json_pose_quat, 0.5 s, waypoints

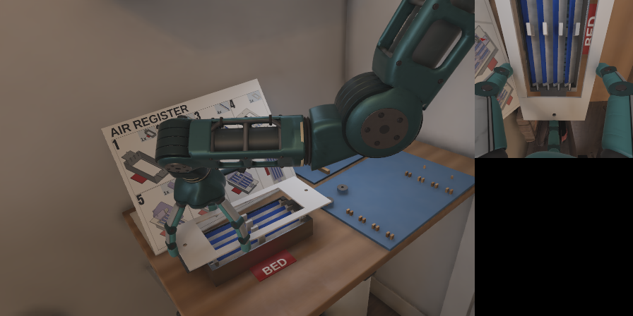R 338 337 88, 0 0 -100, -92 39 0, 139, tips 0 -79 153, 69 40 153, -65 37 154. Base. Camera -157 422 525, 83 -27 -49, -37 -92 -12
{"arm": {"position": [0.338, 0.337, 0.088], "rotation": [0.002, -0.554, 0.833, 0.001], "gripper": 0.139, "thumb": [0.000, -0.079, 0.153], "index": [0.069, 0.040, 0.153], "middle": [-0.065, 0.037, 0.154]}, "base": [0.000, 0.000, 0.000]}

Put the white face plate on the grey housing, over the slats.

{"arm": {"position": [0.337, 0.335, 0.086], "rotation": [0.002, -0.554, 0.832, 0.003], "gripper": 0.125, "thumb": [0.000, -0.065, 0.156], "index": [0.056, 0.025, 0.157], "middle": [-0.054, 0.025, 0.156]}}
